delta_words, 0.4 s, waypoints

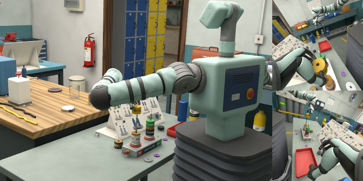R 372 492 1824, 6 91 -42, -99 0 -13, 36, tips 13 6 94, 13 73 95, 5 37 62. L 25 492 1508, 38 91 -17, -40 0 -92, 24, tips 13 -14 91, 14 -64 91, 5 -38 53. Base. Camera 722, 1 26 97, 100 -4 0

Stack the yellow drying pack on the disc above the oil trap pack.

R down 1 away 1 open 1t500500500i500500499m500500499 L right 2 down 12 tipright 1 close 16t500495499i501506499m500501500 B500500500
